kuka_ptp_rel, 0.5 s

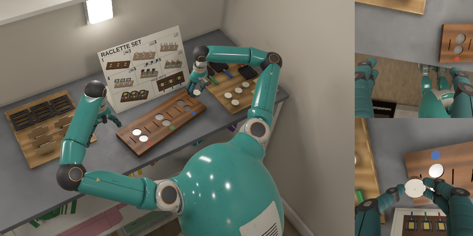R joints 139 87 -92 111 112 -92 -36, 472 -264 97, 1 -1 -100, 4 100 -1, 30, tips 0 -24 145, 12 23 146, -12 23 146. L joints 156 86 -93 104 -57 105 -37, 437 256 215, 0 0 -100, 0 -100 0, 126, tips 0 75 145, 12 -74 147, -12 -74 147. Torso joints 347. Base. Camera -447 658 1431, 48 -43 -76, -62 -78 4

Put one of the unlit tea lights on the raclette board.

R: PTP_REL {A1 2.17, A2 -18.40, A3 0.78, A4 -3.96, A5 2.57, A6 3.88, A7 14.04}
R: GRIP(15.4)
